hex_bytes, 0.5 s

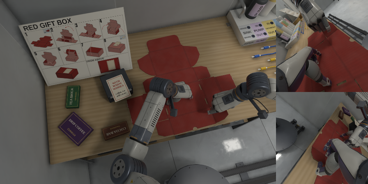R 368 882 265, 18 98 6, -95 19 -25, 28, tips 16 17 106, 16 77 108, 6 44 74, -10 40 66, -21 39 60. L 198 907 321, 1 100 2, -96 2 -26, 68, tips 15 12 122, 15 -99 125, 6 -43 74, -10 -40 66, -21 -39 60. Base. Camera 921, 0 93 37, 100 0 0

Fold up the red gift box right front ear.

8079B36C944D80E7F5BD88017F680E800800800800800800800800800800800800800800800800800800735800800800800800800800800800800800800800800800800804801
